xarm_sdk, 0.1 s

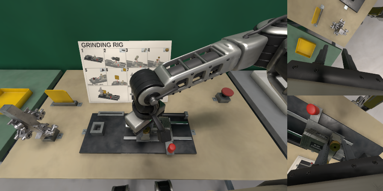R 285 -29 119, 0 0 -100, -58 81 0, 38. L 359 410 361, 0 0 -100, -98 -18 0, 40. Base. Head -5 50. Camera 117 -7 503, 64 -6 -77, -9 -100 0
right.set_servo_cartesian([285.1, -29.3, 118.9, -180.0, -0.1, -144.3])
right.set_gripper_position(294)
left.set_servo_cartesian([359.3, 410.0, 361.2, 179.9, -0.2, -79.9])
left.set_gripper_position(311)
base.move(0.0, 0.0, 0.0)
head.move(-5.3, 50.0)

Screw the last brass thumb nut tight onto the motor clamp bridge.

right.set_servo_cartesian([285.1, -29.4, 119.1, -180.0, -0.1, -114.9])
left.set_servo_cartesian([359.4, 410.2, 361.4, 179.9, -0.2, -79.9])
head.move(-5.2, 49.9)
